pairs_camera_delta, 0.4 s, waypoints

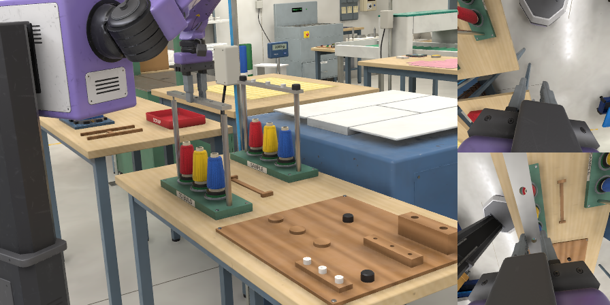R -88 -151 1627, 6 97 25, 87 -17 46, 28. L -462 -243 1755, 6 97 25, -99 9 -12, 32. Base. Camera 534, -6 -97 -25

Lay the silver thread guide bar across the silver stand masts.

R: position x=+2 y=+16 z=+4 rotation rx=-0.2 ry=+0.1 rz=+0.0 grip=-28 | L: position x=+0 y=+0 z=+0 rotation rx=+0.1 ry=+0.1 rz=+0.0 | base forward=+0 left=+0 turn_left=+0.0
